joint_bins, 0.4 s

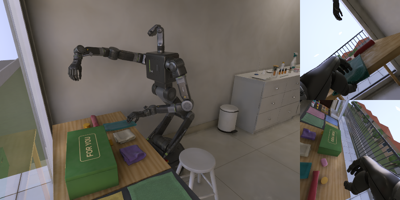R joints 107 10 -110 22 -46 68 141, 694 -133 1103, -1 0 -100, 68 74 -1, 28, tips 15 26 124, 21 68 126, 4 68 125, -13 69 122, -28 71 109. L joints -6 23 -50 102 -75 -40 92, 373 57 710, 63 -12 -77, -75 14 -64, 41, tips 15 -20 124, 21 -75 125, 4 -75 125, -13 -74 122, -27 -78 109. Torso joints 297. Base. Camera 1001 1274 1419, -53 -77 -35, -82 57 -1

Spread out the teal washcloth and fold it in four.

128 128 128 128 128 128 128 74 128 128 128 128 128 128 128 128 128 128 128 128 128 128 128 127 129 128 131 129 127 126 75 128 124 128 128 132 128 128 133 128 128 133 128 128 133 128 128 128 128 128
